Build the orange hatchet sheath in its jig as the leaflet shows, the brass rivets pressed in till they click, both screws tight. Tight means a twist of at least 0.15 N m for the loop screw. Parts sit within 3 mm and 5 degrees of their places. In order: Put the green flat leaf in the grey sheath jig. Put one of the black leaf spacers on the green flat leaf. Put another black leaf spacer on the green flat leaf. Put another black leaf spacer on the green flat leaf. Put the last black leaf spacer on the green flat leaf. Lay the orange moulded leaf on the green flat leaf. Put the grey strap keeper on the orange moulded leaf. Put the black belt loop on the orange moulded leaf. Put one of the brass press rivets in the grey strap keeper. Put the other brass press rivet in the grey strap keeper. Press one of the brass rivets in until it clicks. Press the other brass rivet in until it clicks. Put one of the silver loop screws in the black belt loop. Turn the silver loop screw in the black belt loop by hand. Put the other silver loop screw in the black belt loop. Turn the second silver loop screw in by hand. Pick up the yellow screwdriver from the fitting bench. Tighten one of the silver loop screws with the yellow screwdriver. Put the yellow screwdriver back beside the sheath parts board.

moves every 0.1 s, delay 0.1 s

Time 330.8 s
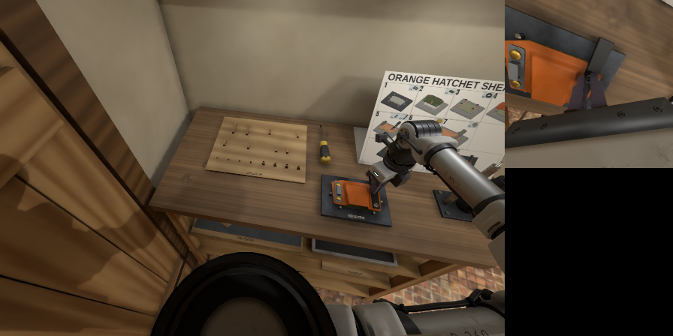C553 R592650341500600500598500520008e590575251

R499500499500550501500
R499500500500532501500
hold
hold
R499500500500500500500
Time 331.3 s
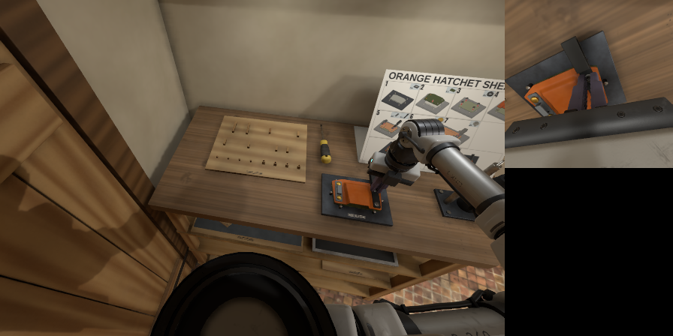C553 R592649341500600500593500463007e590574251

hold
hold
R499500500500499500510
R499500500500499500506
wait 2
R499498500
R497492500
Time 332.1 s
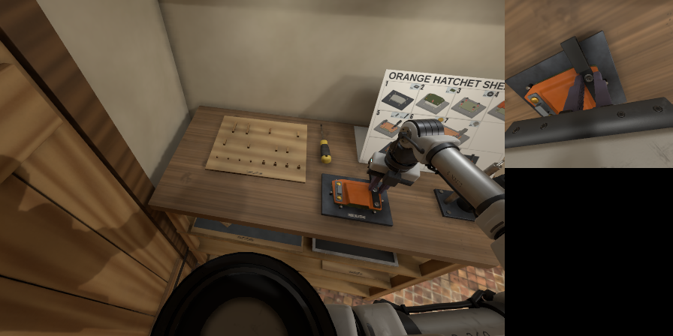C553 R592649341500600500593500463014e590574251

R494485501
R480482503503499499500
R465481507507498498500
R455482515514495495500
R451484524521493492540
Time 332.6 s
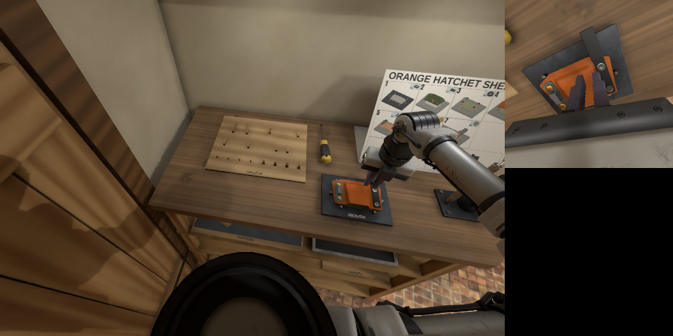C553 R582641343502600507594500465013e589570248

R452490534529491491540e501512486
R456495542535489491540e502530487
R465502550539488492540
R475507554539488492537
R491513551533490494500
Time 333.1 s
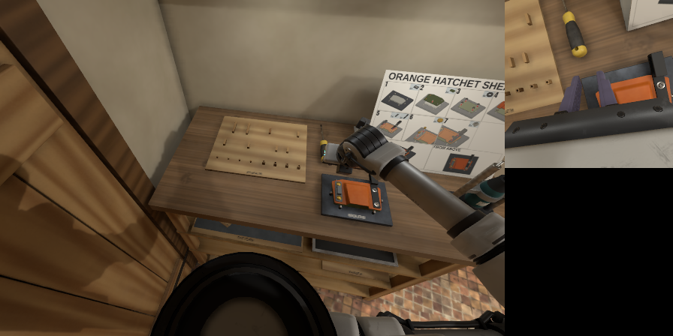C553 R560639363510579561598501482040e589587244

R504516544524493496500
R512515531514496498500
R512511519507498499500e497514505
R510506509e500503503
hold
